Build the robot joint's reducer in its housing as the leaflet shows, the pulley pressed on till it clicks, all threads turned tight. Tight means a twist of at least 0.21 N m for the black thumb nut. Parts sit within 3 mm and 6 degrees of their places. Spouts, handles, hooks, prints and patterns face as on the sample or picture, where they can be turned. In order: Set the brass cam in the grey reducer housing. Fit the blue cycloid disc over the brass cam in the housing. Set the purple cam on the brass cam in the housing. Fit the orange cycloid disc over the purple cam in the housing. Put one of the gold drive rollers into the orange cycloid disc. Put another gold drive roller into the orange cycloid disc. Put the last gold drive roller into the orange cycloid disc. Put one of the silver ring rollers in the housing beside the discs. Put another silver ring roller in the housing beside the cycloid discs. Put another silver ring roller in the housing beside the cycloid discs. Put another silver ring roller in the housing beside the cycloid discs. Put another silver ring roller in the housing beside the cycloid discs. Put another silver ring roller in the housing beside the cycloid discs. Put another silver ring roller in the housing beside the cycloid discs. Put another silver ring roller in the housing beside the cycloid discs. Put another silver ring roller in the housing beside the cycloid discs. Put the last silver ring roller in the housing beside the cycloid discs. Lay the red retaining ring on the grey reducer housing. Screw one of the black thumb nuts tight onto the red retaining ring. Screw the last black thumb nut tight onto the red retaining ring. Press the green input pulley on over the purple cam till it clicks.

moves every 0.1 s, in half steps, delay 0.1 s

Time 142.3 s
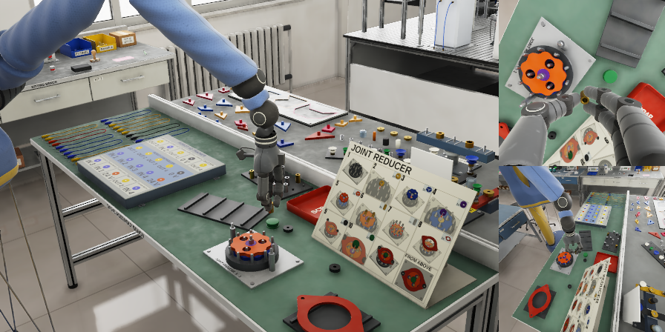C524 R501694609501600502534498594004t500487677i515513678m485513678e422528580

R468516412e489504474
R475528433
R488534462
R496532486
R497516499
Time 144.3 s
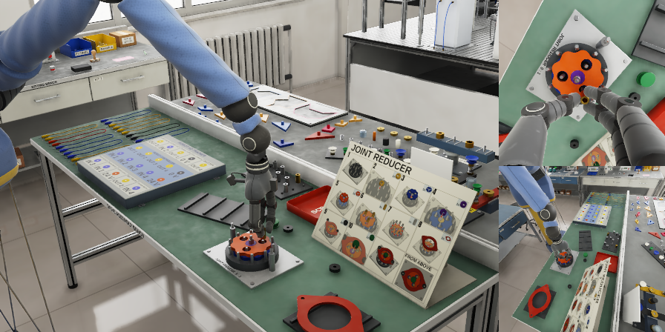C524 R496703594501600503534497594004t500487677i515513678m485513678e422530575

hold
hold
R497496499
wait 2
R497500497505500502500
R498502495509500505500
R498506495506500504500
R497508499
R498506501
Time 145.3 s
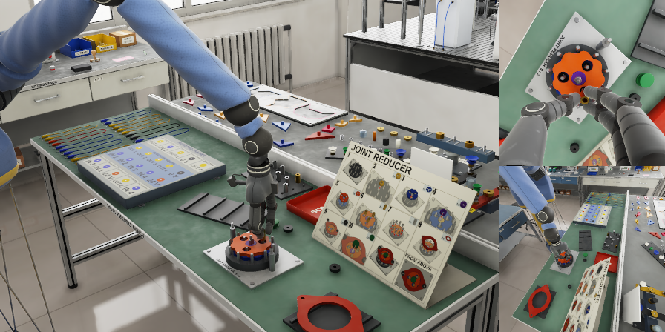C524 R496704593498600507534494594004t500487677i515513678m485513678e422532573

R499504503
R496504502
R497504499
R499508498
R499512498
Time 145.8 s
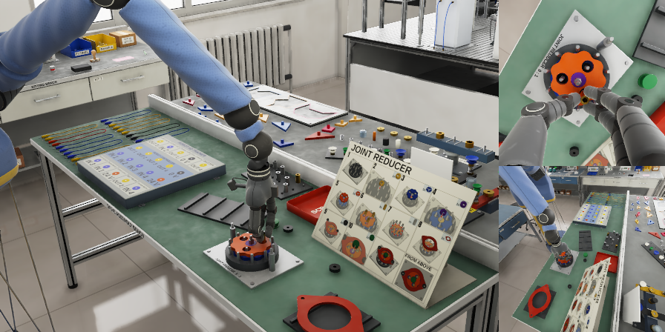C524 R496706593498600507534494594004t500487677i515513678m485513678e423534573

R497508499
hold
hold
R498498501
R498498501t500501500i500499500m500499500
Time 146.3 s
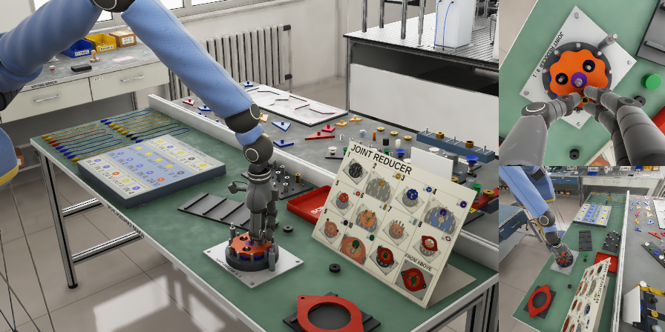C524 R496708593499600507534494594003t500487676i515513678m485513678e423535573

R498496501t500499500i500501500m500501500
Rt500498500i500502500m500502500
Rt500496500i500504500m500504500
Rt500495500i500505500m500505500
Rm500503500
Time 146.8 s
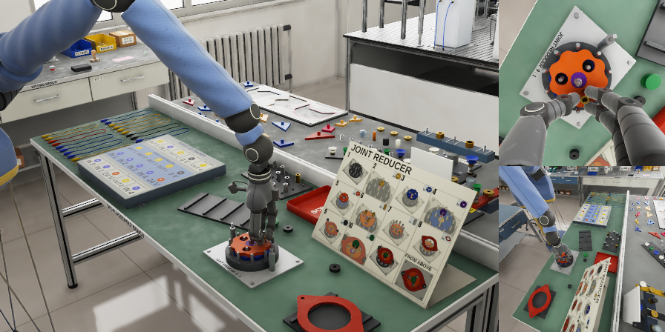C524 R496708593498600507534494594009t500484677i515515678m485516678e423535573

Rt500497500i500502500
hold
hold
hold
R497476499
R496456502
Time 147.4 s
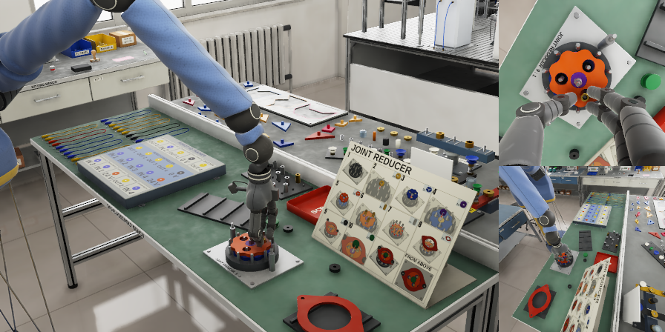C524 R496707593498600507534494594016t500480677i515518678m485518678e423534573

R498442514
R495442533500502500500
R495458563
R492480591498504501500
R492492606e528514534
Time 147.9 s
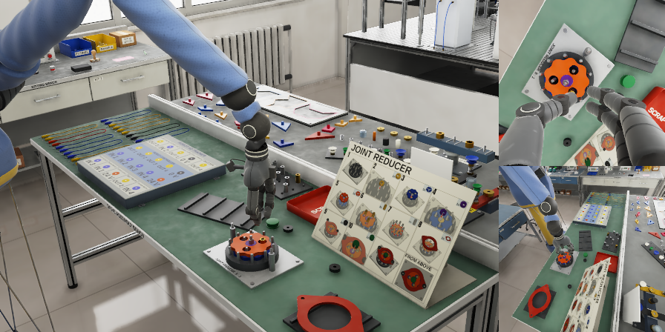C524 R495695606499600506536495593016t500480677i515518678m485518678e420527575

R491498609498504501500e532518534
R491498609e533524531
R490496607499504498500
R489496608499504498500
R490498605498504501500
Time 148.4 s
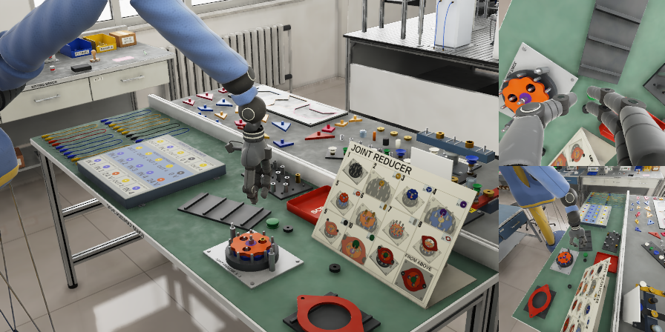C524 R493695633499600504539496592016t500480677i515518678m485518678e425530582

R490498607498504501500
R491498609
R492496606499502498500e539540540
R490496607499504498500e541544543
R488498606500504500500e543554542
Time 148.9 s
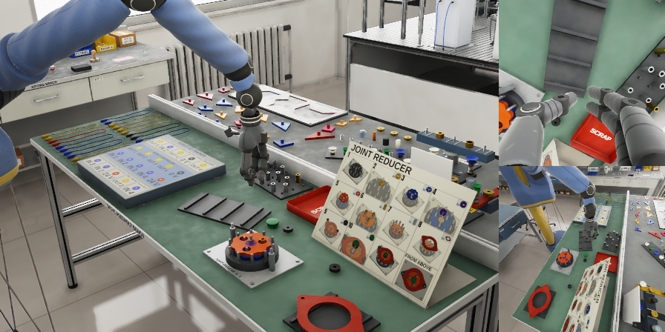C524 R491695663500600502542498591016t500480677i515518678m485518678e434538592

R490498605500504500500e542558545
R491498604500504500500e541558549
R491498603500504500500e544574544
R490496585e538572536
R492498567499502498500
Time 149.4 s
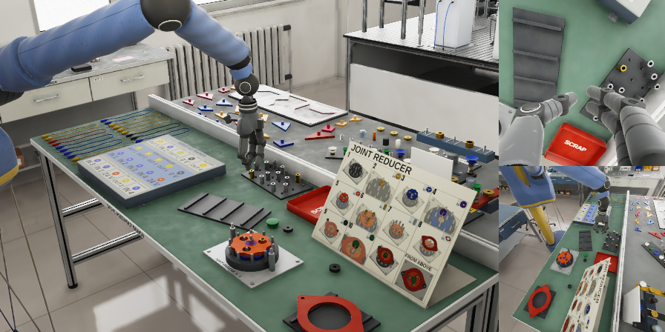C524 R489695693499600501545499589016t500480677i515518678m485518678e447556605

R492496560499502498500
R491498559
R493502558500502500500
R493506553
R495508553500502500500
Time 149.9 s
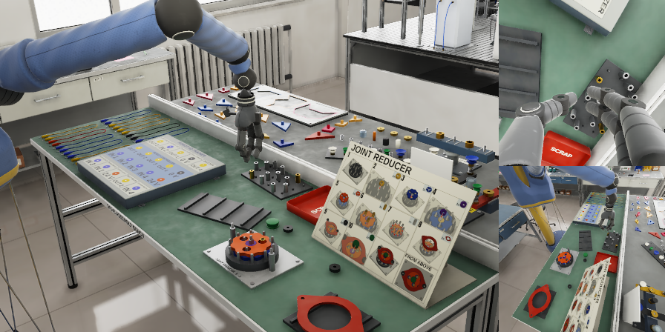C524 R488696709500600500547501588016t500480677i515518678m485518678e451560618

R495524548
R494542540
R494546522
R497540508
R498520501
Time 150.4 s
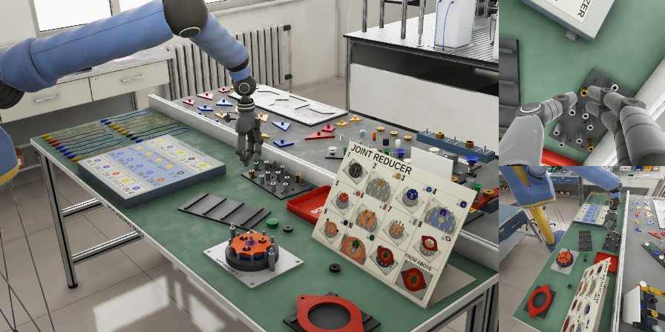C524 R487706718499600499547501588016t500480677i515518678m485518678e452562630

R497504499
hold
hold
hold
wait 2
R497496497
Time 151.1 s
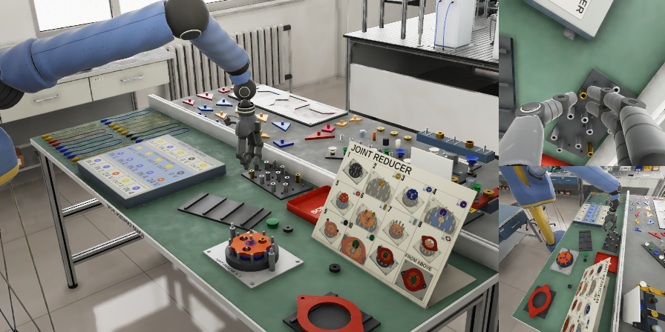C524 R487708718500600500547500588016t500480677i515518678m485518678e453564631

hold
hold
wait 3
R502508495
R507522490
R506532493
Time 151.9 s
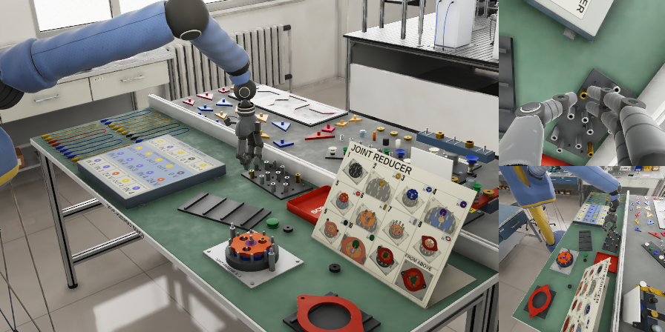C524 R488709718500600500547500588016t500480677i515518678m485518678e453564631

R499532498t500505500i500496500m500496500
R495520498m500495500
R497506497t500505500i500496500m500495500
Rt500502499i500499500m500498499
Rt500503499i500498499m500498499
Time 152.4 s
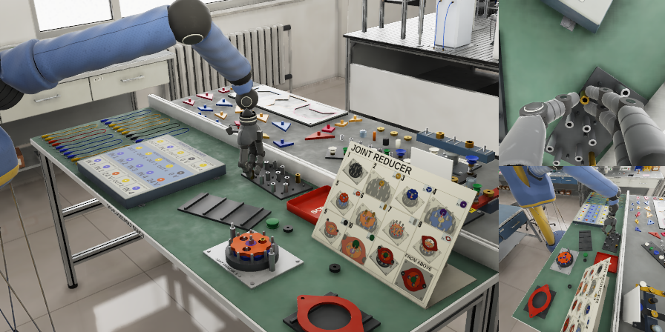C524 R489716717500600500547501588006t500485677i515514678m485514678e454567633

Rt500503499i500498499m500498499
hold
hold
Ri500498500
hold
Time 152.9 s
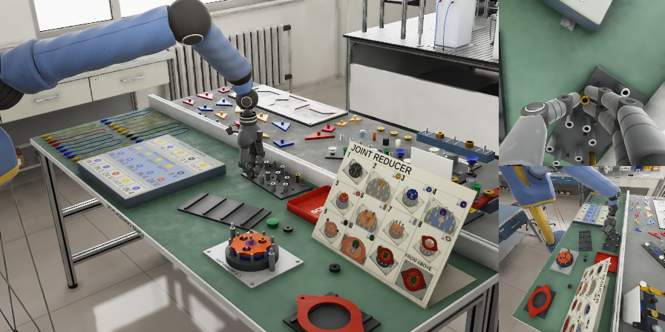C524 R489716717500600500547500588004t500487676i515514678m485513677e454567632

hold
R497486499
R497472499
R497452497e495482498
R496438495e494480485
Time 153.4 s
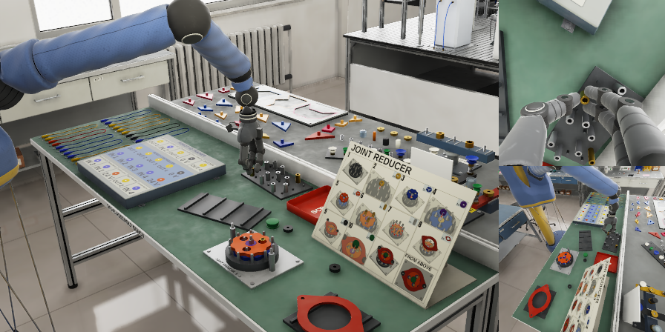C524 R489713717500600500547500588004t500487676i515514678m485513677e454566631

R496430486500502500500e496496467
R497432473e497502453
R497442464e495500454
R496462456e493494459
R495478450499502498500e489480465
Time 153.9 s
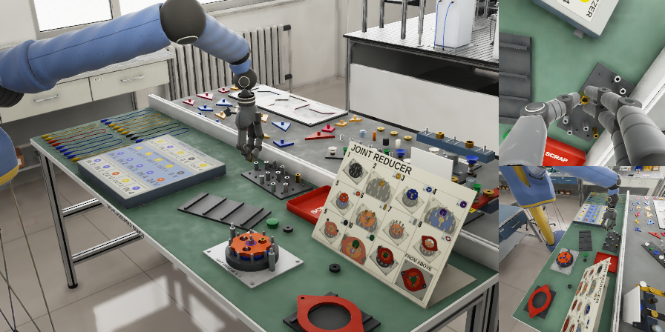C524 R488696710500600501548500588004t500487676i515514678m485513677e451564616

R494482448e484458479
R494486437e477440482
R492492418e469424483
R495494404e462414488
R495494395500502500500e461426476
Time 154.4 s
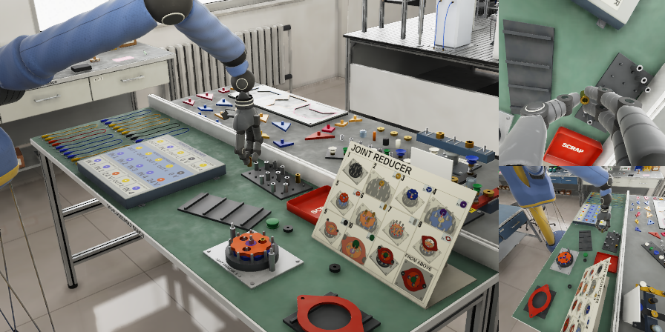C524 R487694690501600500549499587004t500487676i515514678m485513677e443544610

R494494391e466454458
R492496392502502499500e469468450
R493496390e470472452
R493496394e473476457
R492496392500502500500e471476460
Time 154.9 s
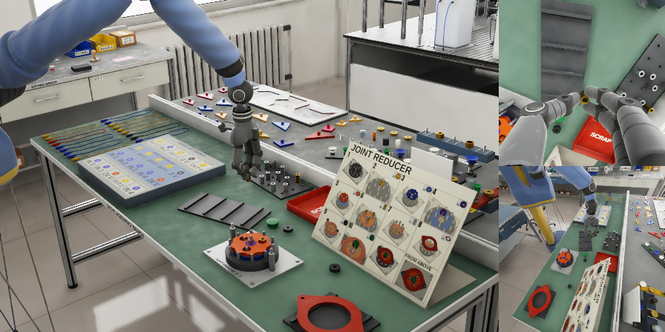C524 R486694661501600502550498587004t500487676i515514678m485513677e432531596

R492496392e470476463
R492496392e472480466
R492496392e475482467
R493496390500502500500e475484467
R494496391e476486471
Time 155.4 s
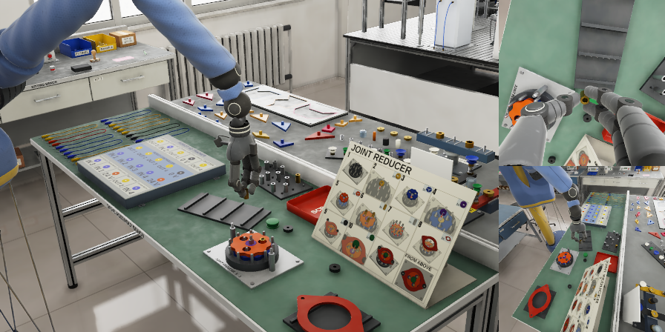C524 R484694631501600502551497586004t500487676i515514678m485513677e422523586

R493498394e479492472
R493496394499502498500e479494472
R493504400e485500476
R494516411e497512479
R494528433e511524484
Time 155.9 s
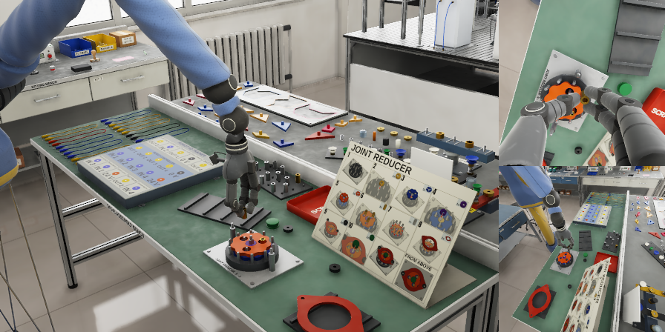C524 R483696604502600503552497585004t500487676i515514678m485513677e416521578

R497534464e521532493
R497530488e524530500
R497514499
R498500501
hold
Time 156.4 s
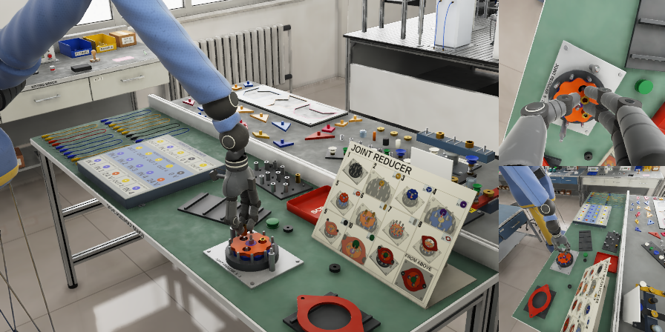C524 R483703599502600502552497585004t500487676i515514678m485513677e418524577

hold
hold
hold
R499498503
hold
hold
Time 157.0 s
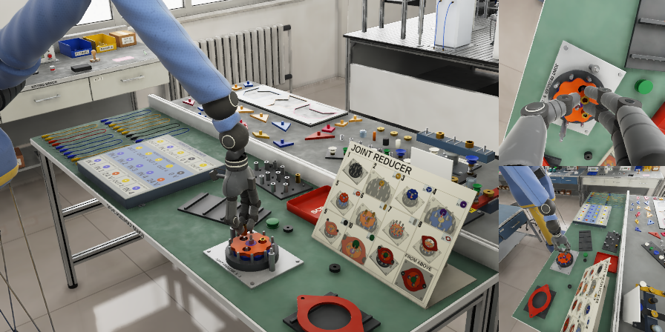C524 R483703600502600502552497585004t500487676i515514678m485513677e418524577

hold
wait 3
R499502498503502501500
R498508496505500502500
R498510496
R499510498
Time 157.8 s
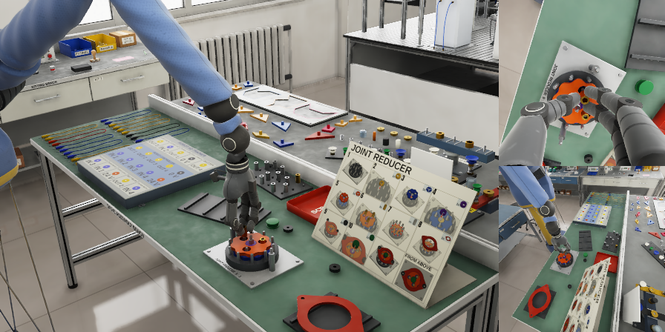C524 R483705599501600505552496585004t500487676i515514678m485513677e419526576

R498510501
R496510502
R498510501
R498510501
hold
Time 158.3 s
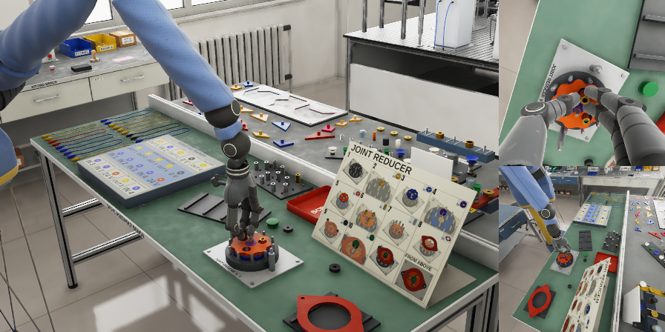C524 R483708599501600505552496585004t500487676i515514678m485513677e421529576

hold
hold
hold
hold
R497496499
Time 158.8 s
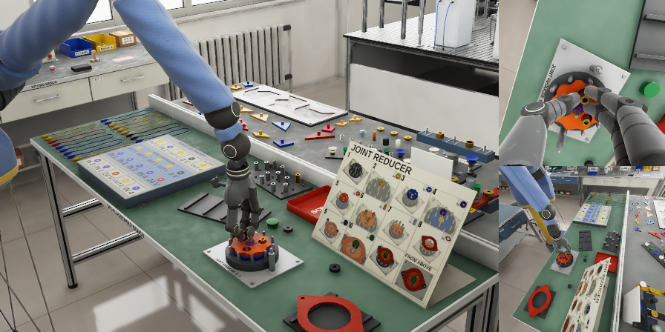C524 R483708599501600505552496585004t500487676i515514678m485513677e421529576

hold
hold
hold
Rt500501500
Rt500501500i500499500m500499500
Rt500498500i500502500m500502500
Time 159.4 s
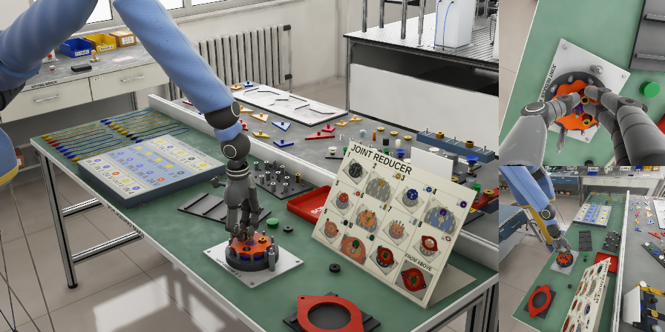C524 R483708599501600505552496585004t500486677i515514678m485513677e421529576

Rt500497500i500503500m500503500
Rt500496500i500505500m500505500
Rt500496500i500503500
Ri500502500
R498496501t500498500
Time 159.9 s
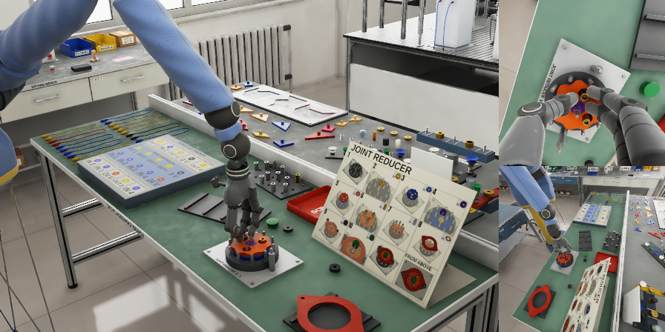C524 R483708599501600505552496585015t500481677i515518678m485518678e421529576

hold
R497496499
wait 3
R498476501
R499456503
R503442516500492500500
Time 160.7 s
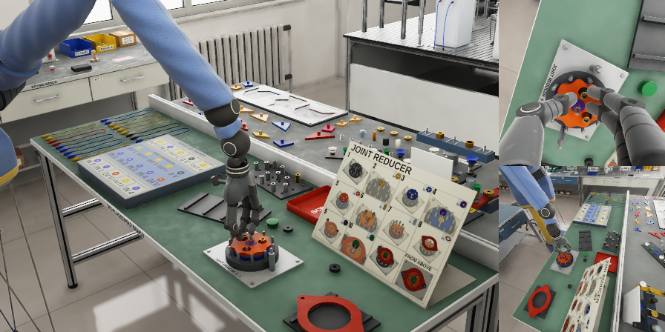C524 R483704599501600505552496585015t500480677i515518678m485518678e418525575

R511442535500482500500
R526460563498474501500
R538480586498470501500e539512555
R543494601498468501500
R541498602498468501500
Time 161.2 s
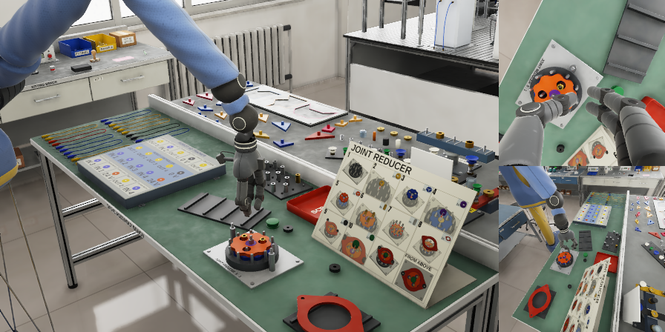C524 R491695617499600503531497595015t500480677i515518678m485518678e422523586

R541496602500468500500
R540496600499468498500
R539496599499468498500e545534563
R540496600499468498500e545534568
R540496600499468498500e542536567
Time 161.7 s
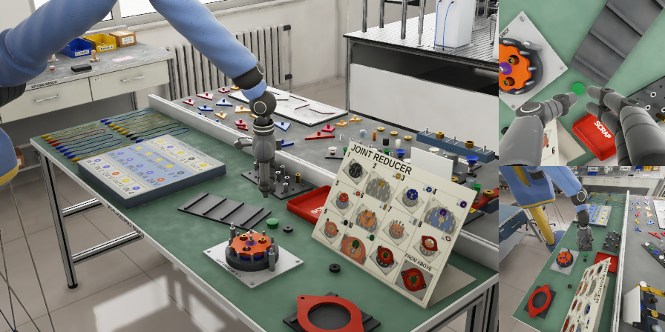C524 R501695642498600502503498600015t500480677i515518678m485518678e431528599

R540496600499468498500e541538567
R538498597500468500500e537538569
R537496595501470497500e536544563
R536496591501472497500e532544558
R533496586501472497500e527538567
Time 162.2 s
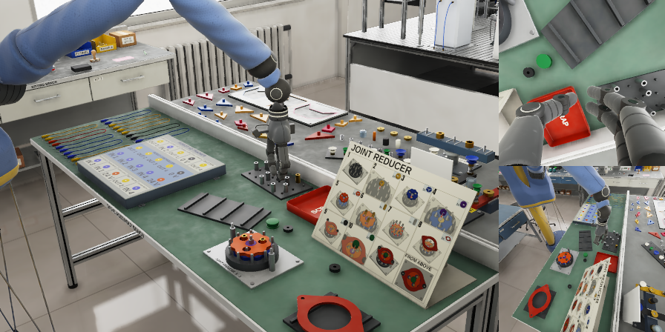C524 R514695672499600500471499596015t500480677i515518678m485518678e441537621

R533496584501472497500
R533496584501474497500e526544563
R532498582499474498500e530560548
R529504577499474498500e532570543
R528510573501474497500e528568544
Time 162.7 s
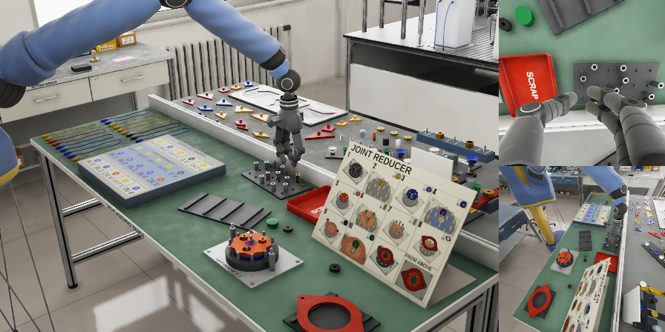C524 R523696693499600499450500587015t500480677i515518678m485518678e446544634

R521528558502480499500e524564550
R515544544502488499500e519558553
R509548525e516552541
R501542508
R497526499
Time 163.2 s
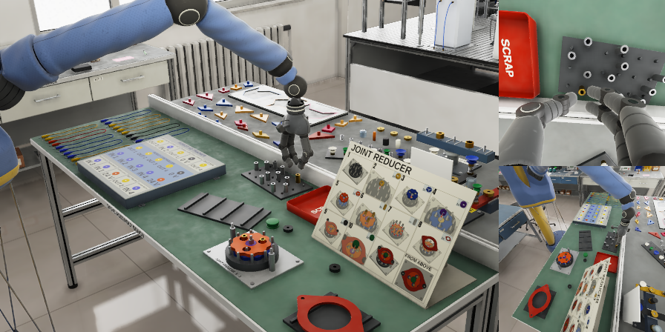C524 R528707705499600499439500580015t500480677i515518678m485518678e451559646

hold
hold
hold
hold
hold
R497496497
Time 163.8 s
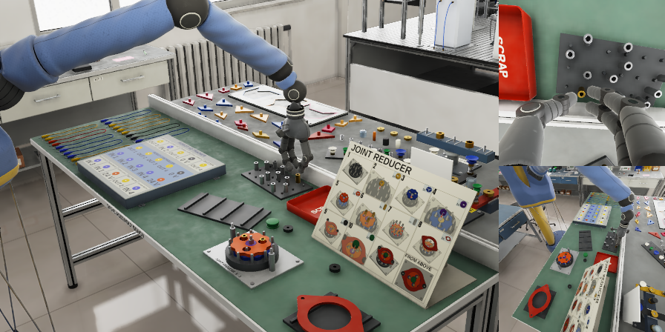C524 R528709705500600500439500580015t500480677i515518678m485518678e452560646

hold
hold
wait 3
R500508496
R504520494
R504528494
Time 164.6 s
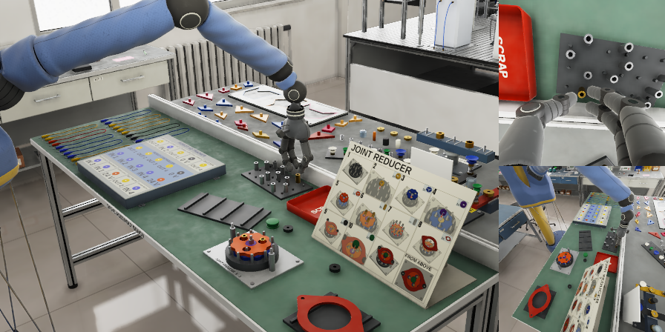C524 R528710705500600500439500580015t500480677i515518678m485518678e452561646

R501526497t500504500i500496500m500497500
R497516499t500505500i500495500m500496500
R496504500t500505500i500495500
Rt500501500i500499500m500501500
Rt500503499i500498499m500498500
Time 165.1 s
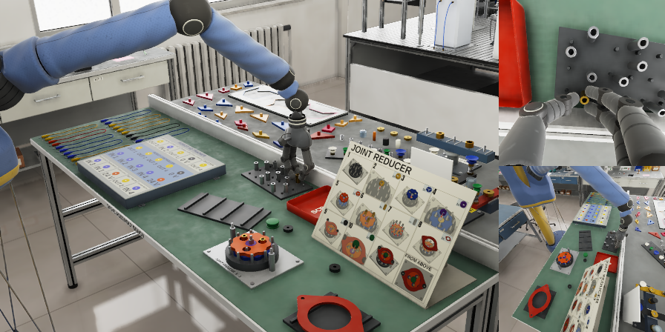C524 R529716705500600500439500580007t500485677i515514678m485515678e453565647

hold
Ri500498499
hold
hold
hold
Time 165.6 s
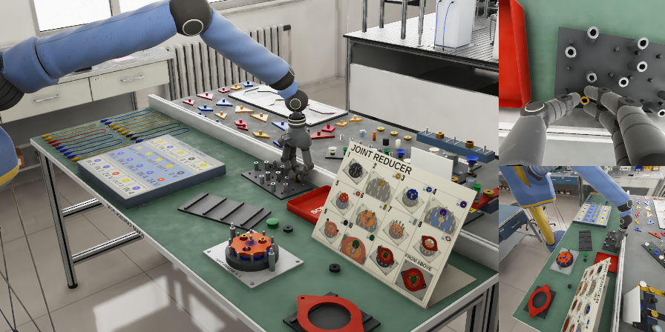C524 R529716705500600500439500580005t500486676i515513678m485514678e453565647

Ri500498500
hold
hold
R497486499t500502499
R497472499m500498499
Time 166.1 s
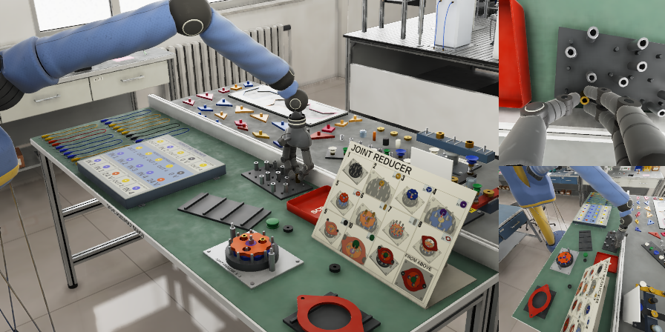C524 R529716705500600500439500580005t500486676i515513678m485514678e453564647

R497454499500498500500
R497436497500494500500
R491422484500488500500
R486418469500482500500e485452480
R478436446500480500500e479442483
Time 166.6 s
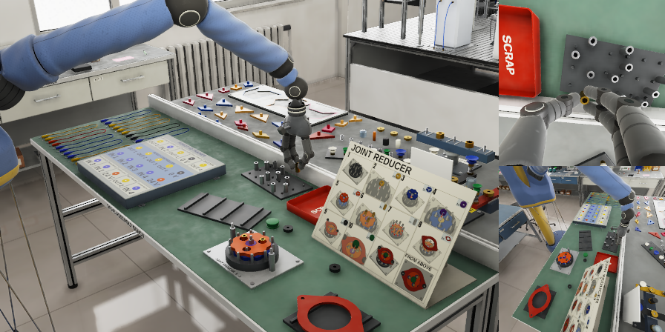C524 R528701702500600500434500575004t500486676i515513678m485514678e450553641

R470458426498480501500e476440480
R466478412498480501500e481456462
R464490404501480502500e486472447
R464496398501480502500
R463496401499478503500
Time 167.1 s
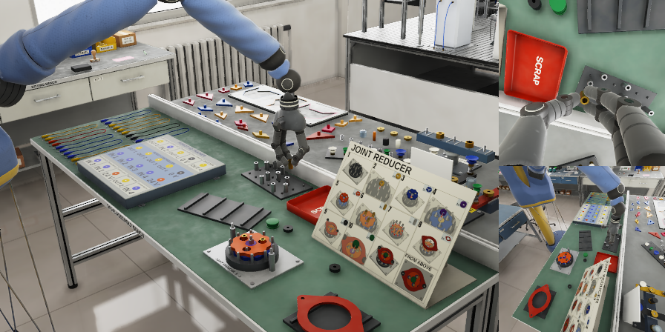C524 R521694683500600501422500563004t500486676i515513678m485514678e444540630

R461496401498478501500
R461496401498480501500e483476462
R461496401499480503500e481476467
R463496401499478503500e482478469
R463498401500478500500e481480471
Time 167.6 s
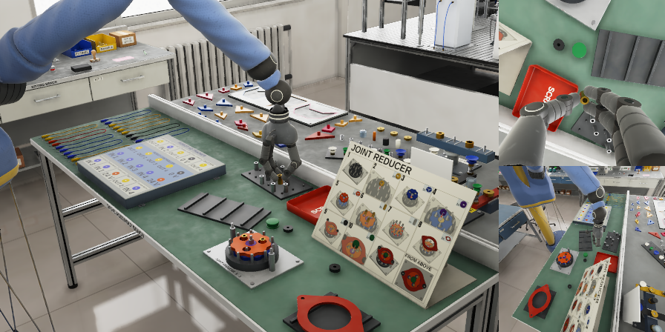C524 R511694656499600501411499546004t500486676i515513678m485514678e437530616

R463496401500478500500
R461496401499480503500
R462494403499480503500
R461496401500478500500
R462496399500478500500
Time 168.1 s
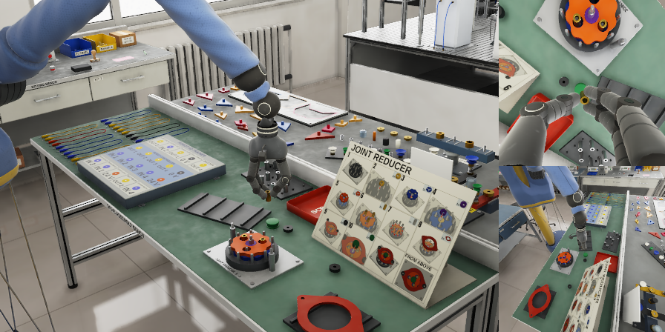C524 R501694627498600501403498525004t500486676i515513678m485514678e428520606

R463496401498480501500e491492489
R462498403499480503500e494494492
R464498402499478503500e494498487
R464500402498478501500e495502485
R467512414498482501500e504512485
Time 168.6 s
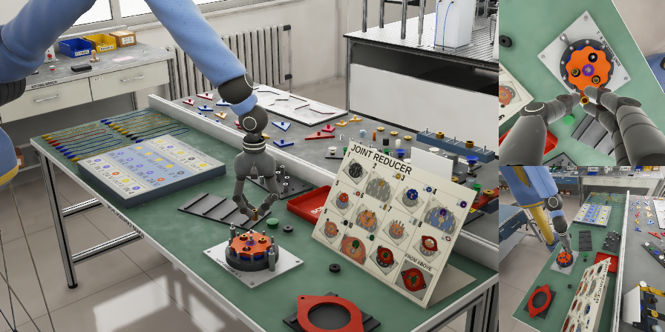C524 R491694600497600500400497505004t500486676i515513678m485514678e423516602

R472522431500488500500e516524486
R482532455500492500500
R491536480
R496522495
R497506499
